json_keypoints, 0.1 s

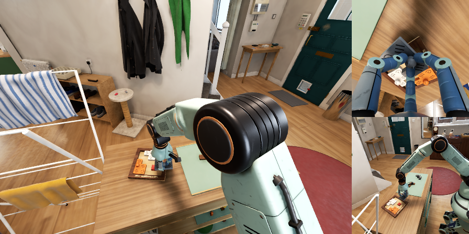R 449 260 926, 0 -1 -100, -36 93 -1, 15, tips 0 -14 146, 13 8 146, -14 9 146. Base. Camera 59 208 1532, 78 -2 -62, -2 -100 0
{"arm": {"points": [448.5, 261.3, 1046.1, 455.2, 243.5, 926.3, 442.7, 275.8, 925.8], "thumb": [0.0, -14.4, 145.7], "index": [13.1, 7.8, 146.1], "middle": [-13.9, 8.5, 145.6]}, "base": [0.0, 0.0, 0.000]}

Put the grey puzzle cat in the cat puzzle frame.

{"arm": {"points": [453.6, 306.3, 1035.1, 456.7, 296.1, 915.1, 451.2, 315.3, 915.0], "thumb": [0.0, 5.6, 133.7], "index": [-13.8, -8.2, 127.1], "middle": [12.1, -5.5, 127.6]}}
